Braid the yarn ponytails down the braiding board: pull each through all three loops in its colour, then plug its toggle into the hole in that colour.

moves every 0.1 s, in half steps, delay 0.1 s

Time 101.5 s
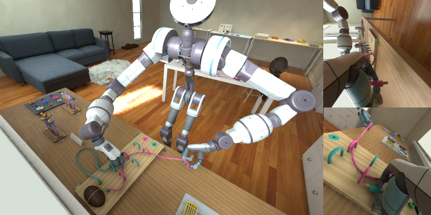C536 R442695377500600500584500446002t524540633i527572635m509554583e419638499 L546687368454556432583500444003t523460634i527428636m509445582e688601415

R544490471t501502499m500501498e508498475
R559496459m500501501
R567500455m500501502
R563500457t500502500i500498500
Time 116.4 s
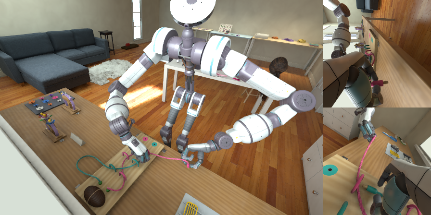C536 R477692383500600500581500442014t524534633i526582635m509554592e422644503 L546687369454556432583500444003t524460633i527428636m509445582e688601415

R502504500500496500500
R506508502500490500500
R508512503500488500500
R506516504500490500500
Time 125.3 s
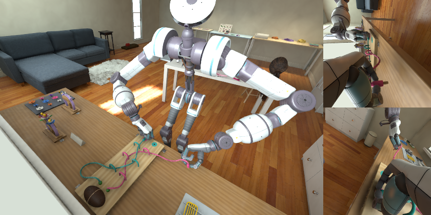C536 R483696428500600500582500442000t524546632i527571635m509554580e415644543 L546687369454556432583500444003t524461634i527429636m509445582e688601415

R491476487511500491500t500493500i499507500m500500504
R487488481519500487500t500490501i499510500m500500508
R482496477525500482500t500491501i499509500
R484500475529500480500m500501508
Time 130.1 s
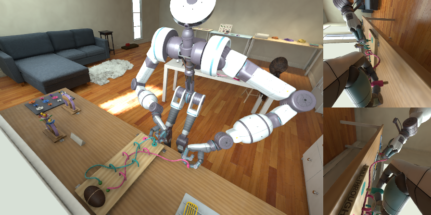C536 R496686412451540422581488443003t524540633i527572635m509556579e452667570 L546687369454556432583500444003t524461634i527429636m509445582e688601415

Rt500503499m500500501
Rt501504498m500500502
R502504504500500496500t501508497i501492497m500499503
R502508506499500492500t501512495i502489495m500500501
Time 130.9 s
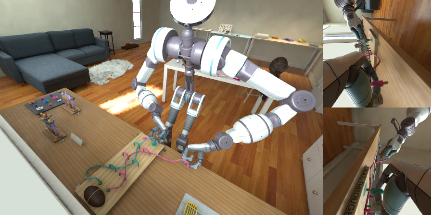C536 R497687412453542422581485443002t524540633i527571635m509555580e453667572 L546687369454556432583500444003t524461634i527429636m509445582e688601415

hold
R500502500
R500504500
R500504500
R500504500
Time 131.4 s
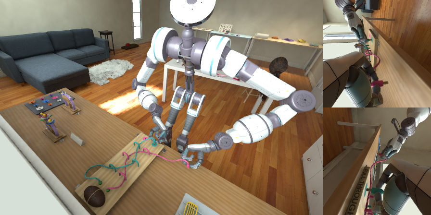C536 R497687412453542422581485443002t524540633i527571635m509555579e453667572 L546687369454556432583500444003t524461634i527429636m509445582e688601415

R500506500
R500506500
hold
hold
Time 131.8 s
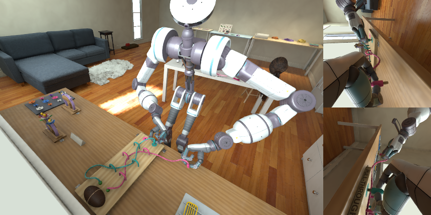C536 R497688412453542422581485443002t524540633i527571635m509555579e454668573 L546687369454556432583500444003t524461634i527429636m509445582e688601415

R500504500
R500508500
R500510502
R498510502t503515494i503487493
R498510500t504517492i503485491
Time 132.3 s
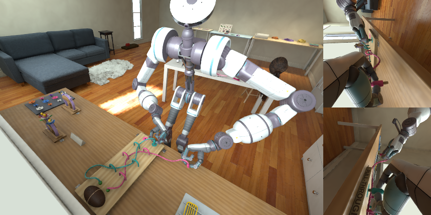C536 R497689412453542422581484443002t523541633i527571635m509555579e454668573 L546687369454556432583500444003t524461634i527429636m509445582e688601415

Rt504519491i503483490
Rt504521489i503481488
Rt505523487i504479487
Rt505524487i503478486
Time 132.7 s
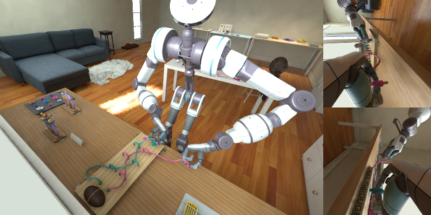C536 R497690412453542422581484443001t523541633i529571635m509555579e455668573 L546687369454556432583500444003t524461634i527429636m509445582e688601415

hold
R500504500
R500506500
R500510500
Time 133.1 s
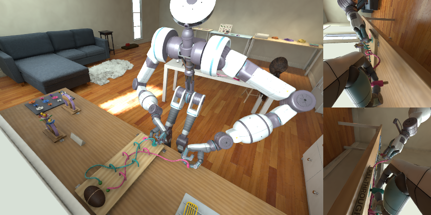C536 R497690413453542422581485443001t522542633i528571635m509555579e455668573 L546687369454556432583500444003t524461634i527429636m509445582e688601415

R500510500
R500510500
hold
hold
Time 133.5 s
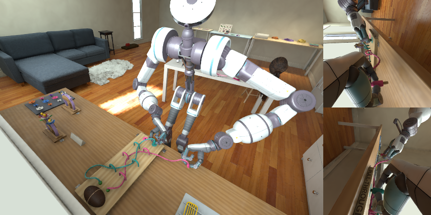C536 R497691413453542422581484443001t522542633i528571635m509555579e455668573 L546687369454556432583500444003t524461634i527429636m509445582e688601415

R500510500
hold
R498510500
R498510500
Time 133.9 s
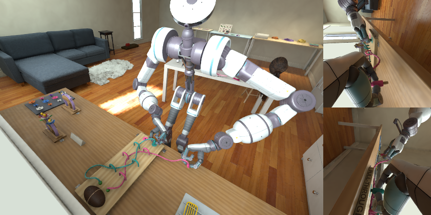C536 R497691413453542422581484443001t521542633i528571635m509555579e455668573 L546687369454556432583500444003t524461634i527429636m509445582e688601415

hold
Rt507524487i504478487
hold
R500506500
R500502500t506519491i503483491
R500500500t502507497i501494497
Rt499500500i501500500
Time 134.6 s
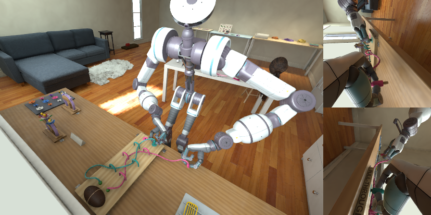C536 R497691413453542422581485443001t522542633i527571635m509555579e455668573 L546687369454556432583500444003t524461634i527429636m509445582e688601415

R500500500t499499500i500501500
hold
Rt500499499i499500499
Rt500497499i500502499
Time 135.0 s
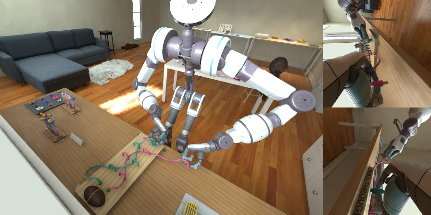C536 R497691413453542422581485443004t521540634i527573635m509555579e455668573 L546687369454556432583500444003t524461634i527429636m509445582e688601415

Rt501494500i499507500m500499504
Rt502495500i499508500m500499508
Rt502498500i499505500m500498509
R500498500t502502500i500501500m500500508
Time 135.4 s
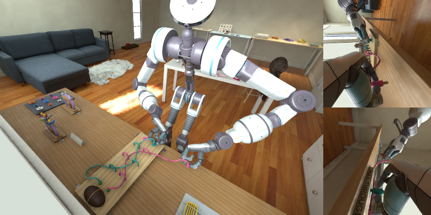C536 R497691413453542422581485443011t522535633i526579635m509554583e455668573 L546687369454556432583500444003t524461634i527429636m509445582e688601415

R500492498m500500506
R498484498t501501500m500501505
R496480498t500503500i500496500
R496480498t500504500
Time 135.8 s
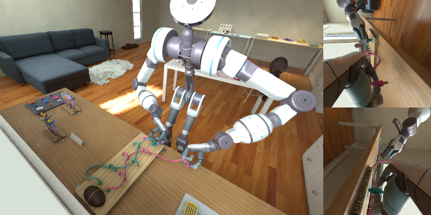C536 R497689412453542422581485443010t524536633i526580635m509554592e454668573 L546687369454556432583500444003t524461634i527429636m509445582e688601415

R498488498i500495500
Rt500503500i500495500
Rt500502500
Rt500503500i500495500
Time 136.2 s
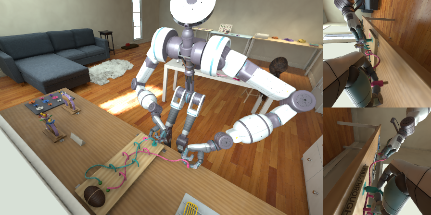C536 R496686412453542422581485443004t524540633i527574635m509554593e452667572 L546687369454556432583500444003t524461634i527429636m509445582e688601415

Rt500503500i500495500
Rt500504500
Rt501503498i501497498
Rt502512494i502489494m500500497
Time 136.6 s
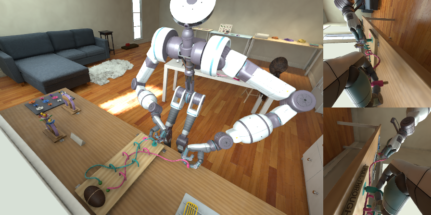C536 R496686412453542422581485443000t524542634i527570636m509554593e452667572 L546687369454556432583500444003t524461634i527429636m509445582e688601415

Rt503519490i504482489m500499496
Rt503522488i504480487
R500506500t504524486i505479486m500500496
R498512500t504524486m500500496
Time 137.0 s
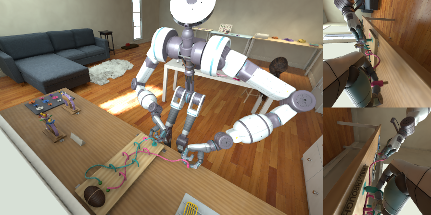C536 R496686412453542422581485443000t523544633i528568634m509554590e452667572 L546687369454556432583500444003t524461634i527429636m509445582e688601415

R498518500i504479487m500500496
R498522500m500500496
R496524500m500500496
R496522500
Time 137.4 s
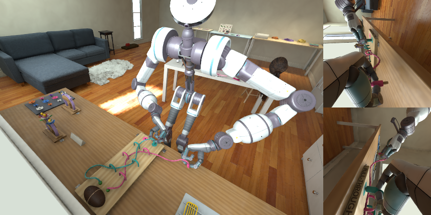C536 R496687412453542422581484443000t522545633i528568634m509554585e453667572 L546687369454556432583500444003t524461634i527429636m509445582e688601415

R494522500m500500496
R496520500
R498512500
R500506500t506523487m500502499
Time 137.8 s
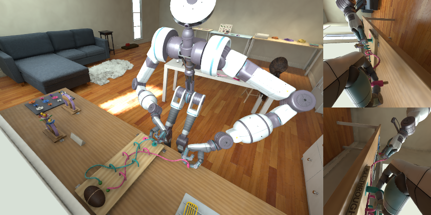C536 R496688412453541422581484443000t522545633i528568634m509554580e453667572 L546687369454556432583500444003t524461634i527429636m509445582e688601415

R500504502
hold
Ri505478486
hold
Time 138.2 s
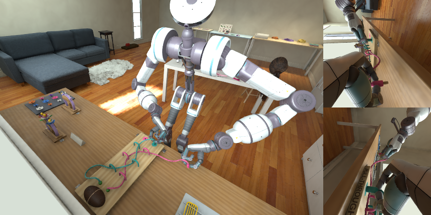C536 R496688412453542422581484443000t522545633i528568635m509556579e453667572 L546687369454556432583500444003t524461634i527429636m509445582e688601415

Ri504479487m500500499
R500500500t505518490i504482490
R500496500t505515493i503486493m500500498
Rt504511495i502490495m500501498
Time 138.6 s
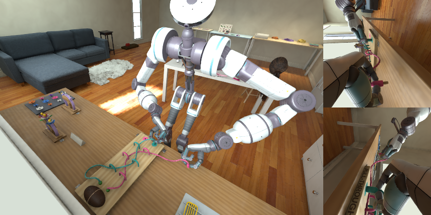C536 R496687412453542422581484443000t522545633i528568635m509556578e453667572 L546687369454556432583500444003t524461634i527429636m509445582e688601415

Rt503507497i501493497
Rt503504498i501496499
Rt502502499i500498500m500499503
Rm500498504
R498502500t502500499i500502500m500499506
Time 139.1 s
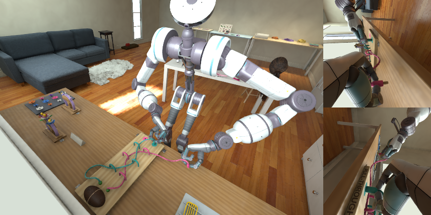C536 R496687412453542422581484443000t523543634i528568635m509557577e453667572 L546687369454556432583500444003t524461634i527429636m509445582e688601415

Rt501493501i499511500m500500507
Rt501488501i498516500m500500507
R502502502t500488502i498514500m500500508
R509494511t500493500m500500507
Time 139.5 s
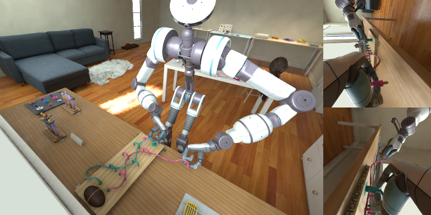C536 R496687412453542422581485443009t524537634i526578635m509555585e453667572 L546687369454556432583500444003t524461634i527429636m509445582e688601415

R516486521t500498499m500499505
R516482529t500500498
R508482531502500500500 L498500502
R487490535506500502500 L487494509502500498500
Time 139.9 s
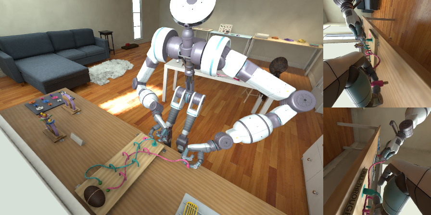C536 R499685416453542422581485443018t524531634i525585635m509554592e454667575 L546687369454556432583500444003t524461634i527429636m509445582e688601415

R463498539510500505500 L473486518506500496500
R437508547515500507500 L452476532508500495500e478512478
R422510554519500507500 L435468543510500493500e472528476
R412508553517500507500 L426464552513500491500e464540473
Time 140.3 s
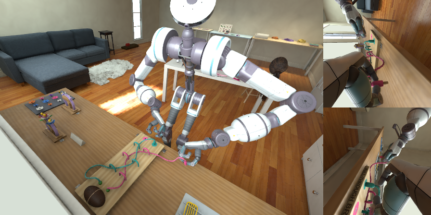C536 R492684425452546425581491442018t524531633i525585635m509554593e445659581 L540685372455559433583500444003t524461634i527429636m509445582e686602412

R405506547512500503500 L424460554513500491500t499496498
R403504539510500501500 L424460552513500491500t500496498
R400504534508500499500 L422462554513500491500t501496498
R398502530504500498500 L420466554514500493500t501495498
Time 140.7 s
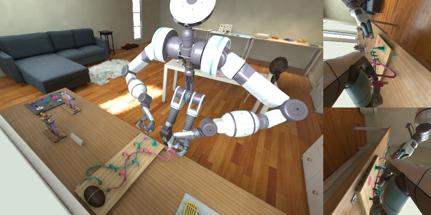C536 R472686435451551430582499442018t524531633i525585635m509554593e427641588 L524677384460568439583499444003t523461633i528429636m509445582e677613407

R398502530504500496500 L420472554514500493500i500504498
R402502529 L420480556512502493500
R408502527504500498500 L418488558510502493500t501496499
R427502521 L418494558510500493500
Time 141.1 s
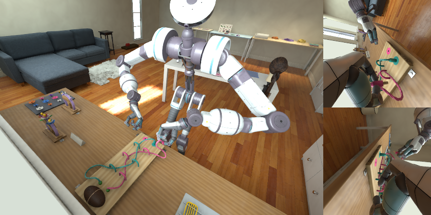C536 R450686442452554431582499442018t524531633i525585635m509554593e416621595 L507671396464576446583500444003t523461633i527429636m509445582e660632403

R449500514502502500500 L420496558508500495500
R476502506 L428500560500500500500
R492500503 L438504559492500505500
R500500500500500500500 L446510560487500511500t501495498i501505498
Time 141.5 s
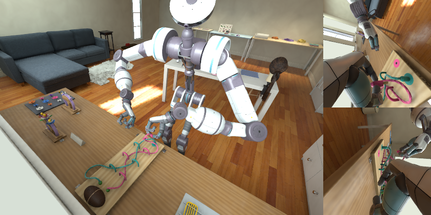C536 R439687445452556432581500442018t524531633i525585635m509554593e413612597 L490671408466579449583500444003t524461634i527429636m509445582e638649404

L452514558483500515500t500494498m500499499
L466524549481500517500i501506497m500499498
L479534536483498519500t500493497i501507497
L494544521487498519500t501492497m500500498
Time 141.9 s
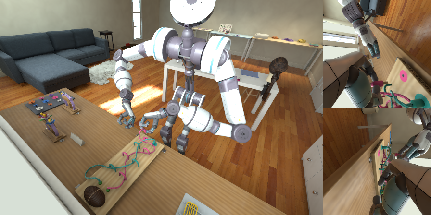C536 R439687445452556432581500442018t524531633i525585635m509554593e412612597 L480674420459569440583501444003t523460633i527429636m509445581e629662416

L503550510489500519500i501508496
L508548503491500517500
L508540501495500514500
L504522502497500508500t501493497i501507496
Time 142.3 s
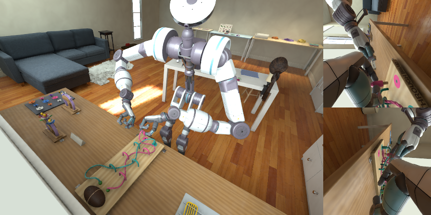C536 R439687445452556432582500442018t524531633i525585635m509554593e412612597 L479683423452559435583507445003t523460633i527429636m509445579e637666429

Lt501494498i501506497
L500502500t501496498i501504498
Lm500500501
L502500500500500502500t501495498i501505498m500500502
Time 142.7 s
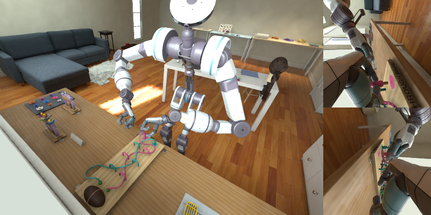C536 R439687445452556432582500442018t524531633i525585635m509554593e412612597 L479686423450556434583509445003t523460633i527429636m509445579e639666432

L502502500497500508500t501491497i501508496m500500503
L502508502495498514500t501487495i502512494m500500501
L502512504493498517500t502486494i503513493m500500499
L504510504493498517500
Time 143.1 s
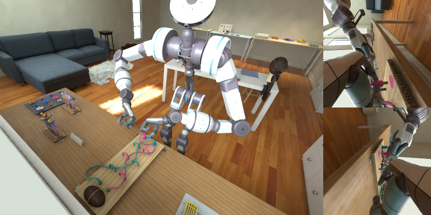C536 R439687445452556432582500442018t524531633i525585635m509554593e412612597 L479687423447552433582513445003t523460633i527429636m509445581e641667437

Lt502487494i502512493m500500498
L502502502498500504500t501488495i500511494
R500500500
hold
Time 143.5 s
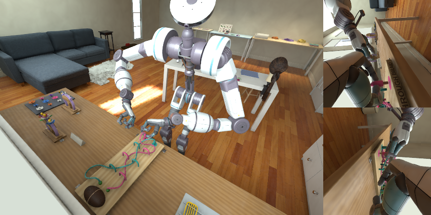C536 R439687445452556432582500442018t524531633i525585635m509554593e412612597 L480688423444546431582517445003t523460633i527430635m509445579e644668444

hold
L500502500
L498504500
L498506500
